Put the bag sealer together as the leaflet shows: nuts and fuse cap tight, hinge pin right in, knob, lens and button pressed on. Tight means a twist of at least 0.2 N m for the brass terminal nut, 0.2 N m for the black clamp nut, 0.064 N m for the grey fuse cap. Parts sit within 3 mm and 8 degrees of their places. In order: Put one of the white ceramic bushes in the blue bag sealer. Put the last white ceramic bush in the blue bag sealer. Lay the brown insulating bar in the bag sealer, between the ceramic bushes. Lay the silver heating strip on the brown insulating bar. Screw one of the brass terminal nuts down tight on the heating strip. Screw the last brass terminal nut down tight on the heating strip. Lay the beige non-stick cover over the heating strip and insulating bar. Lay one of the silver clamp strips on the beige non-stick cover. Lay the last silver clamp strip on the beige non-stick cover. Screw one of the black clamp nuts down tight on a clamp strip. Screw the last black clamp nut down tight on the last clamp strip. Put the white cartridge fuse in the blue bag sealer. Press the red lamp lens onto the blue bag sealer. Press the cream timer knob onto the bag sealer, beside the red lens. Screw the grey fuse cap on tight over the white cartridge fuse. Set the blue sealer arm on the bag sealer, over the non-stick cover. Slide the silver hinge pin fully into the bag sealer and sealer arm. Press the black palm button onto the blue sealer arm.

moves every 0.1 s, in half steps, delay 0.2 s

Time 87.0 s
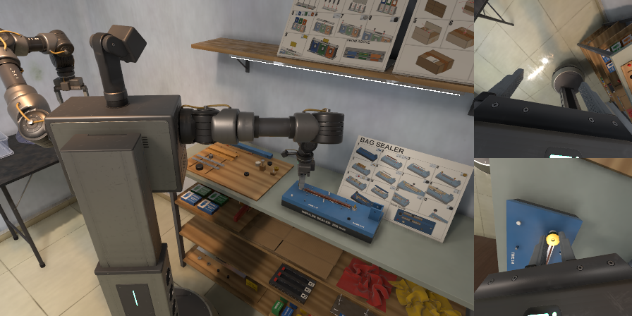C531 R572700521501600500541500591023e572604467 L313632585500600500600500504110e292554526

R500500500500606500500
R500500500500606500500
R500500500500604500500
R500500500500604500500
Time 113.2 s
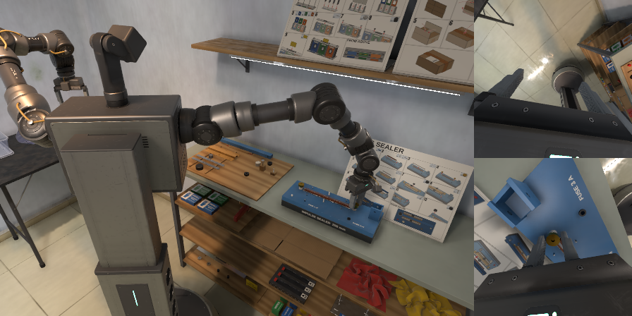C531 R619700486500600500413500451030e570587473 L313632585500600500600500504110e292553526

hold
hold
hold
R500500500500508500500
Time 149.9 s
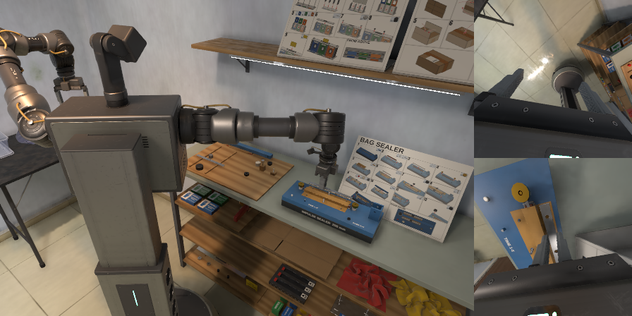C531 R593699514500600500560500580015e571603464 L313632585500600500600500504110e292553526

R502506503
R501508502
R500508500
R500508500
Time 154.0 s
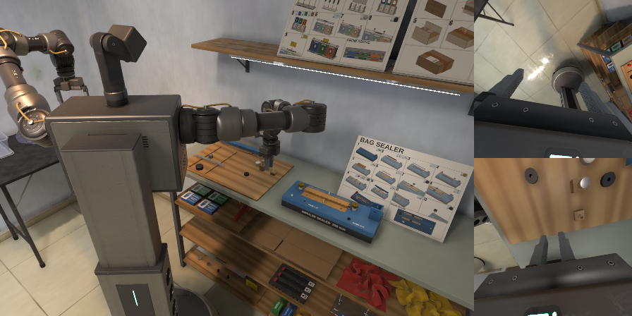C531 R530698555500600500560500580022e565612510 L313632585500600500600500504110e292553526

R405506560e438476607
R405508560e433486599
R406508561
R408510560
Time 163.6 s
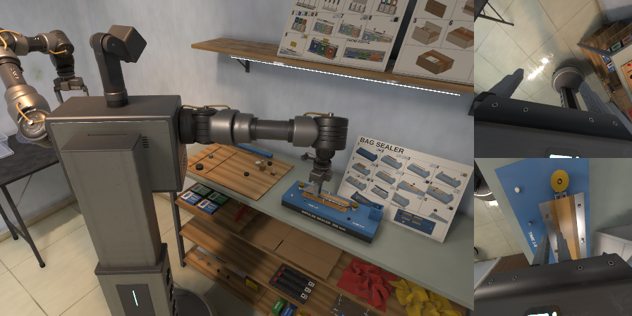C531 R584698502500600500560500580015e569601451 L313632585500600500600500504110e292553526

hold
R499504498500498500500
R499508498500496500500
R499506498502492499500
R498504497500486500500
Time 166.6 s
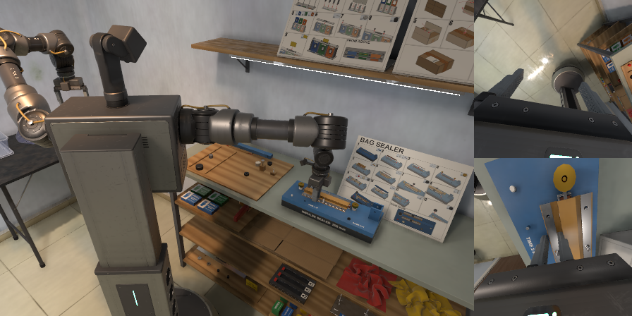C531 R584704502500600500559500581019e569602452 L313632584500600500600500504110e292553526

R491466505500496500500
R483462515500490500500
R463466532500478500500e502502508
R445476547500468500500e506508529
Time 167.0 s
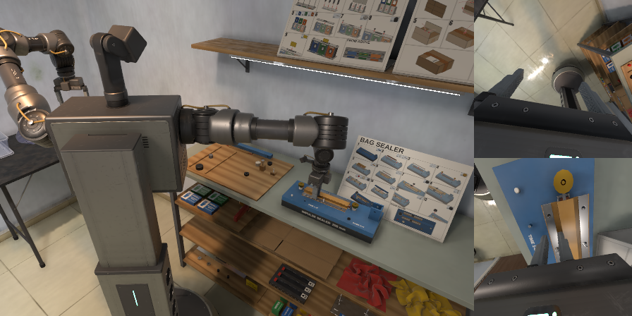C531 R582698503500600500556500583038e569600451 L313632584500600500600500504110e292553526

R436486557500464500500e509512541
R435496558500464500500
R434502556498464501500
R434502556500464500500
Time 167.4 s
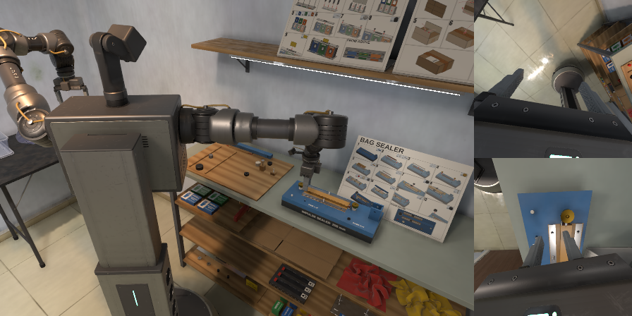C531 R571694513500600500537500593038e571602458 L313632584500600500600500504110e292553526

R434508556500464500500
R435514558500462500500
R436516557500464500500
R434516556500464500500
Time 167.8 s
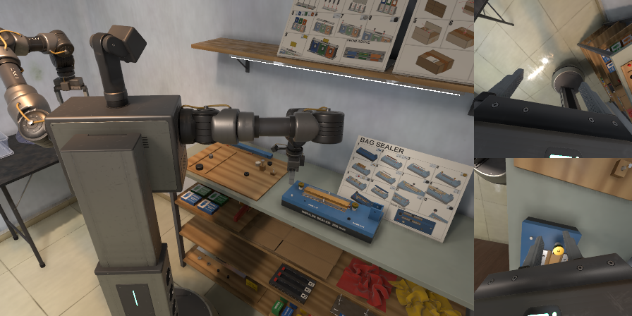C531 R557695525500600500510500599038e572605474 L313632584500600500600500504110e292553526

R435514555500464500500
R434514556501462502500
R434514556501464502500
R434516556500464500500
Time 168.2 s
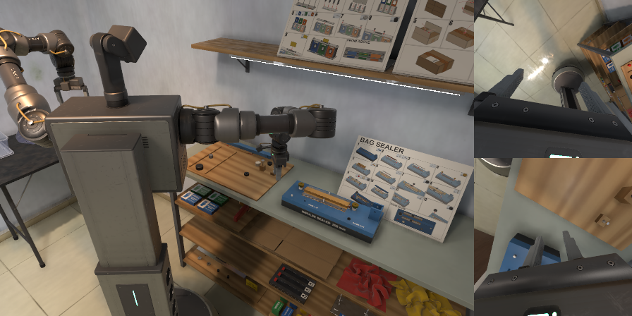C531 R543699537500600500483500598038e571610491 L313632585500600500600500504110e292553526

R434516556500464500500
R435516555500464500500e469516584
R435516555500464500500e464510584
R437516554500464500500e462500581
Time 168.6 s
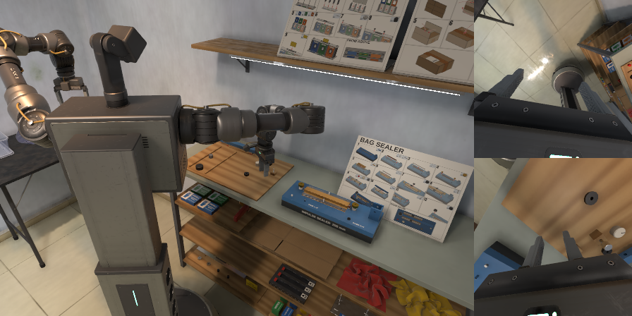C531 R529702550500600500457500590038e565615509 L313632585500600500600500504110e292553526

R446516546500470500500
R455512539500476500500
R469508526500482500500
R483506515503490501500e486498520
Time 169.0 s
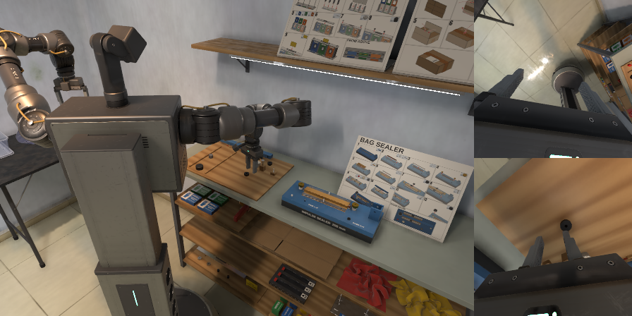C531 R516706561500600500436500577038e557616525 L313632585500600500600500504110e292553526

R491502505503496501500
R498500501
hold
hold
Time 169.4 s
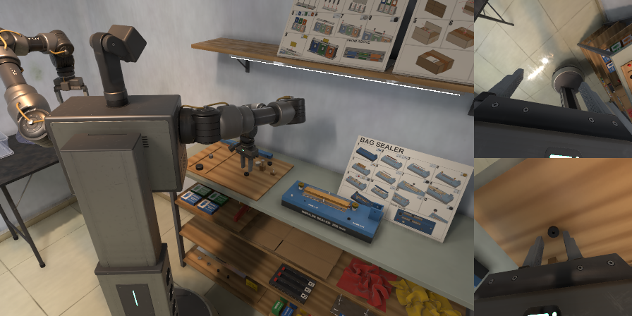C531 R513707563500600500431500572038e555615527 L313632584500600500600500504110e292553526

hold
R500506500
R500514500
R500524500497500499500
R500530500
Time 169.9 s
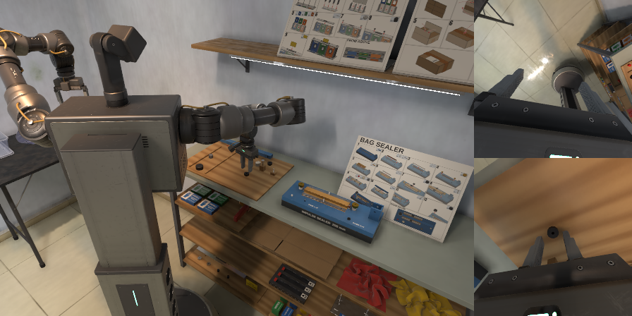C531 R513709564500600500431500573038e555616527 L313632585500600500600500504110e292553526

R500526500
R500514500
R499506498
hold
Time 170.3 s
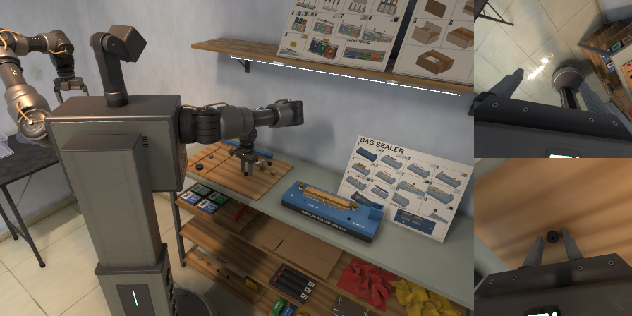C531 R513714564500600499431501573038e554619529 L313632585500600500600500504110e292553526

hold
R500500500500500500480
hold
hold
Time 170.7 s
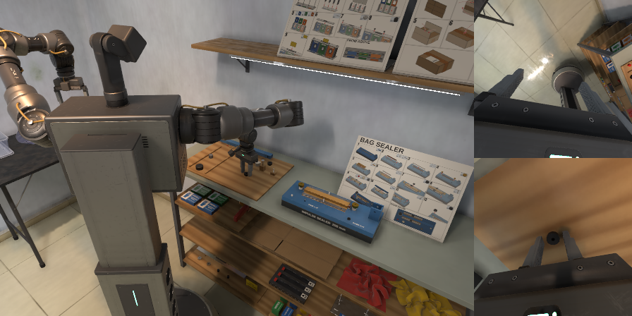C531 R513714563500600499431501573036e554619529 L313632585500600500600500504110e292553526

hold
hold
R500498500500500500494
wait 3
R503486498
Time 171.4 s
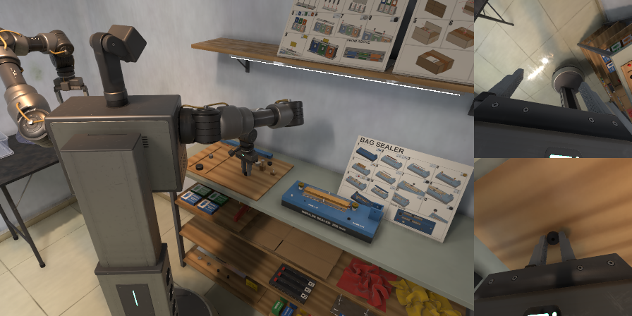C531 R513714564500600499431501573023e554619529 L313632585500600500600500504110e292553526

R510470494
R534460479500498500500
R559456462500496500500
R581462449501494502500
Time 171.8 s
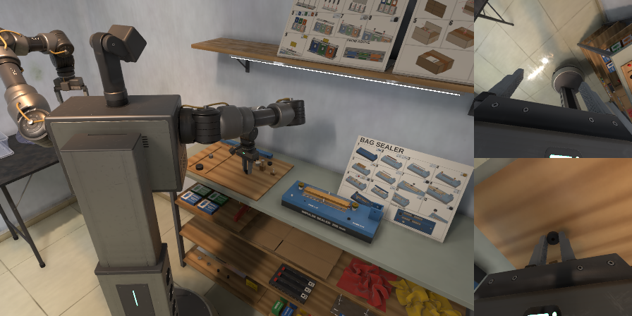C531 R516708562500600499431501572023e557616525 L313632585500600500600500504110e292553526

R590470444501494502500
R593474442500494500500
R590474444
R590474444499496498500
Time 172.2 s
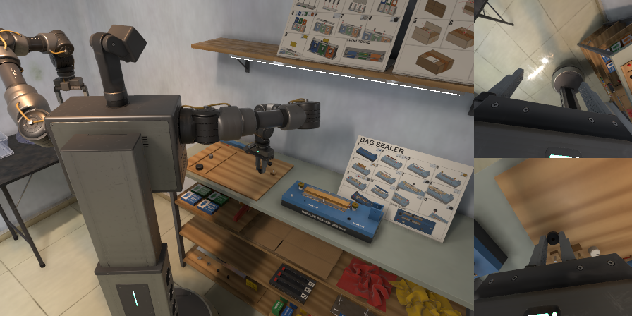C531 R537701549499600500427500569023e567611504 L313632584500600500600500504110e292553526

R591472443499494498500
R591472443500494500500
R593474442500496500500
R594478443500496500500
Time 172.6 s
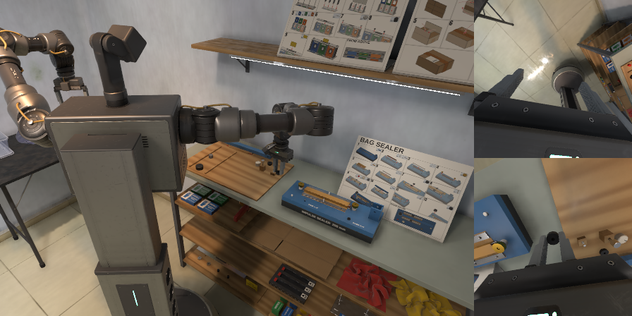C531 R556695536500600500425500566023e572607484 L313632585500600500600500504110e292553526

R593484442500494500500
R591492443499494498500
R593500442499496498500e496474451
R594508443502496499500
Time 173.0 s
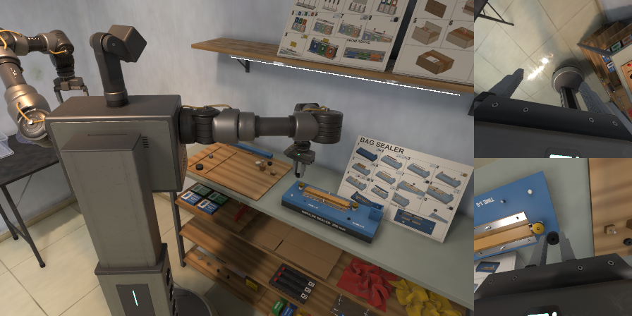C531 R574692525499600500423500563023e572605468 L313632585500600500600500504110e292553526

R590514444502494499500
R579516453
R565514461499496498500
R545510473
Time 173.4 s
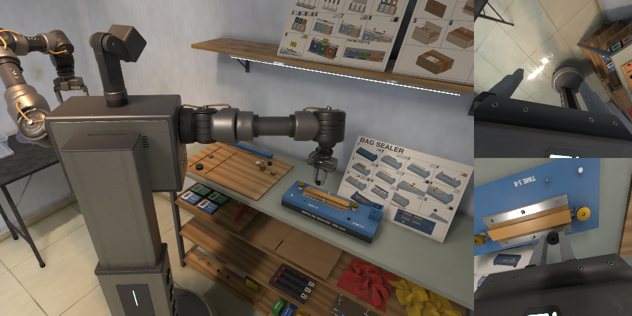C531 R593694514499600500421499561023e571601462 L313632584500600500600500504110e292553526

R525506483
R510502494
R503500498
hold
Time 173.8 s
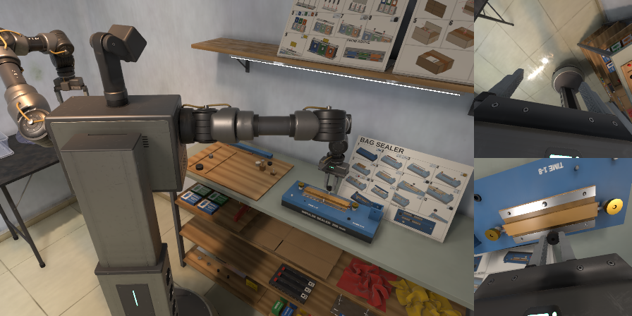C531 R600696509500600500420500560023e571600462 L313632585500600500600500504110e292553526

hold
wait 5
R499502498
R499506498
R500508500
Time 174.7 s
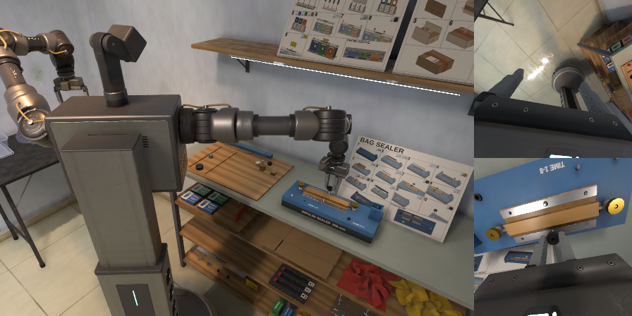C531 R600696509500600500420500560023e571601462 L313632585500600500600500504110e292553526

R500512500
R500516500
R500518500
R500512500
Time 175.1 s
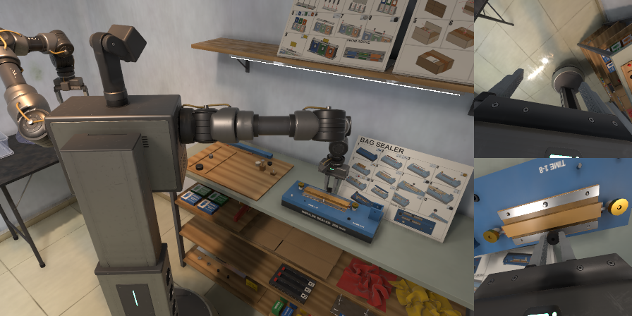C531 R600699509500600500420500560023e571601463 L313632585500600500600500504110e292553526

hold
hold
R500502500500544500500
R500502500500590500500
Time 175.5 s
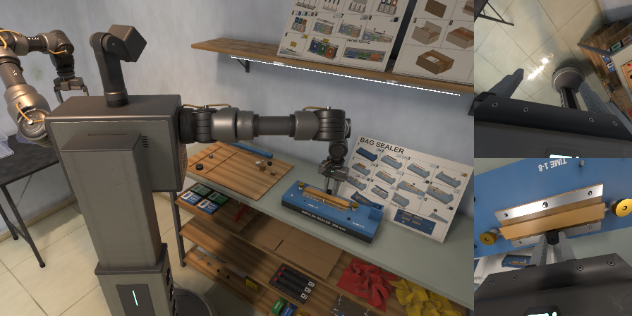C531 R600700509500600500422500562023e571601464 L313632585500600500600500504110e292553526

R500502500500610500500e502512492
R500500500500612500500
R500500500500610500500
R499500498500610500500
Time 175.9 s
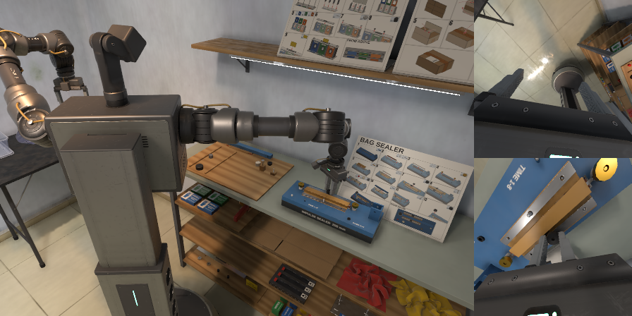C531 R600700509500600500480500598023e571603463 L313632585500600500600500504110e292553526

R499500498500610500500e498512497
R499500498500610500500
R499500498500610500500
R499500498500608500500
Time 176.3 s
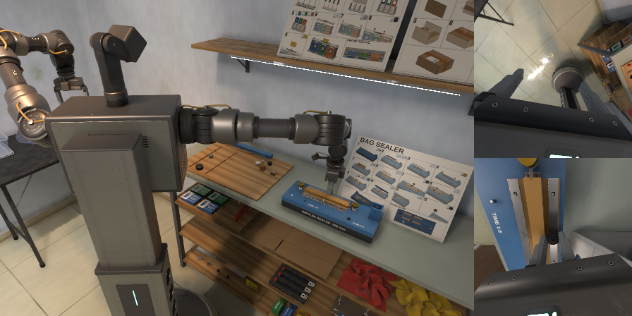C531 R600700509500600500558500581023e571605462 L313632585500600500600500504110e292553526

R499500498500608500500e498512497
R499500498500612500500
R499500498500612500500
R498500497500610500500
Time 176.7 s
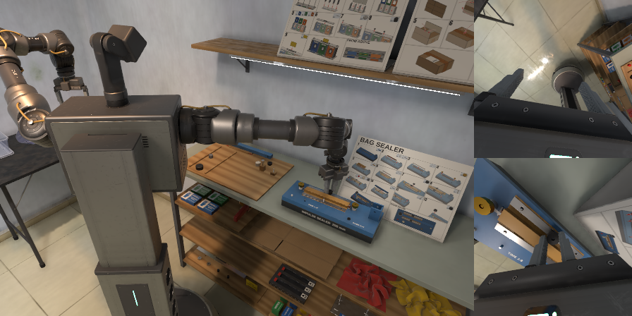C531 R600700510500600500599500514023e571607462 L313632585500600500600500504110e292553526

R498500497500610500500
R498500497498610501500
R498500497499610503500
R496500498500610500500
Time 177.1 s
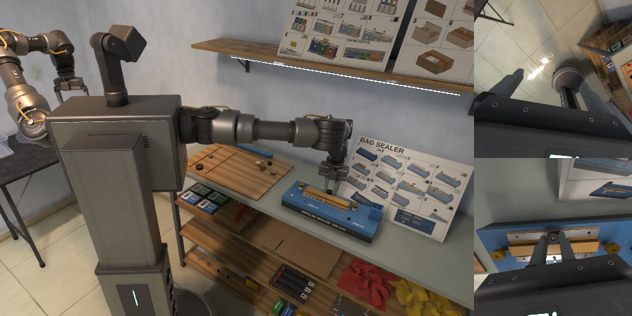C531 R600700510500600500578500437023e571608462 L313632585500600500600500504110e292553526

R496500498500610500500
R496500498501602502500
R496500498499564503500
R496500498498524501500
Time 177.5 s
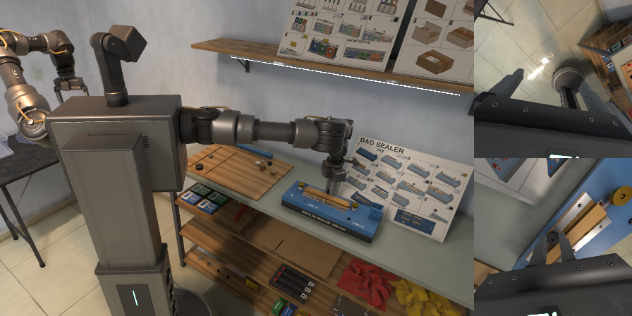C531 R600700509500600500504500400023e571609461 L313632585500600500600500504110e292553526

hold
hold
R496500498501498502510
R496500498501498502508
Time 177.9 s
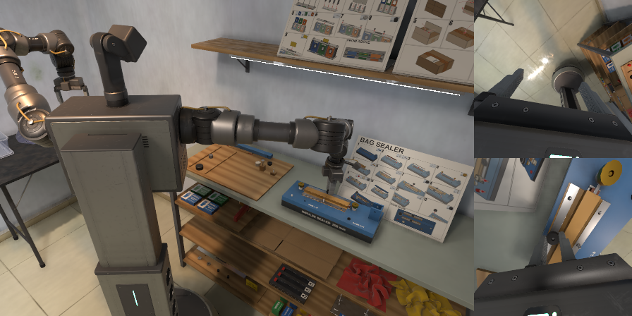C531 R600700509500600500499500400023e571609461 L313632585500600500600500504110e292553526

hold
hold
hold
R501500502
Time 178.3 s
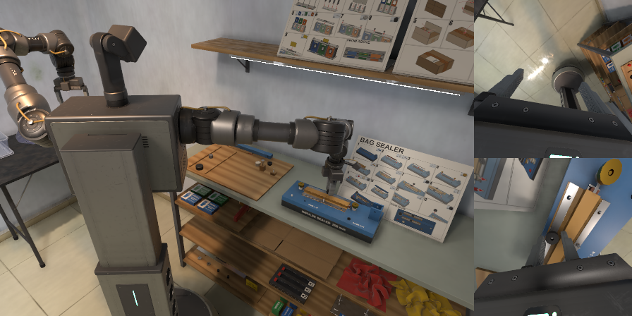C531 R599700509500600500499500400031e571609461 L313632584500600500600500504110e292553526

R501500502500492500500
R501500502500456500500
R500498500500416500500
R500498500500394500500
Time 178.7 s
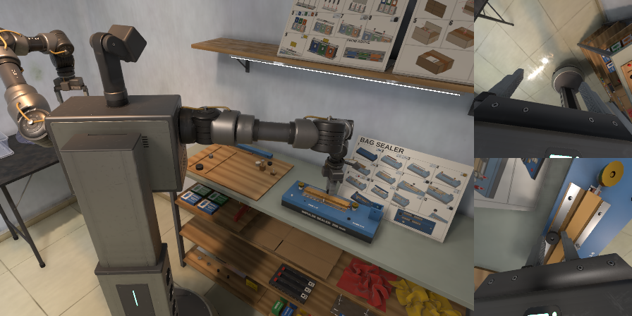C531 R600701509499600500513500401031e571608461 L313632585500600500600500504110e292553526

R498500501500390500500
R500500500499390498500
R500500500500392500500
R500500500500392500500
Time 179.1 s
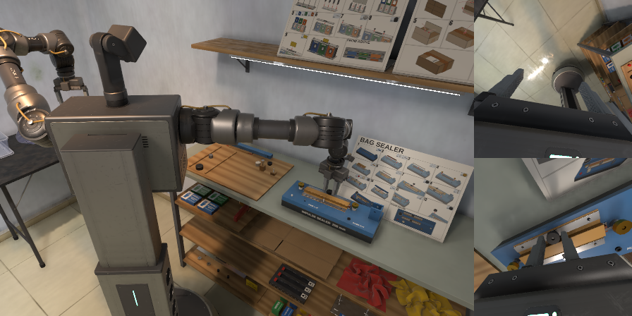C531 R600700509500600499580500440031e571605463 L313632585500600500600500504110e292553526

R500500500502392499500e499498498
R500500500502392499500
R499500498500392500500
R499500498500392500500
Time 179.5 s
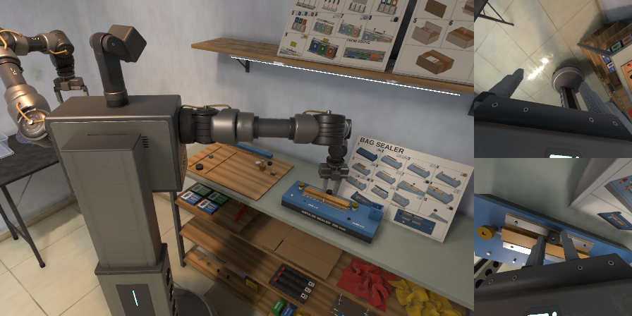C531 R600701509500600500599500516031e571604463 L313632585500600500600500504110e292553526

R500500500500390500500
R500498500500390500500
R500498500499392498500e501496497
R500500500502392499500
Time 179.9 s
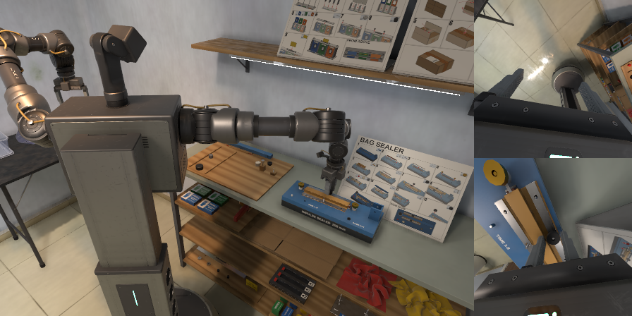C531 R600700509500600500556500583031e571601464 L313632585500600500600500504110e292553526

R500500500500392500500
R500500500500392500500
R498500501500392500500
R500500500500390500500
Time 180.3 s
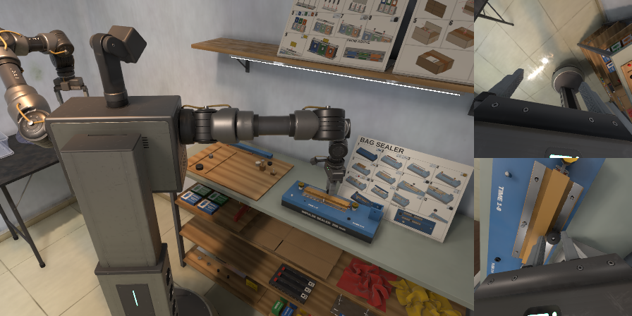C531 R600701509500600500480500598031e571600464 L313632584500600500600500504110e293553526

R502500499500390500500e501496497
R500500500502390499500
R500498500502392499500
R499500498500392500500
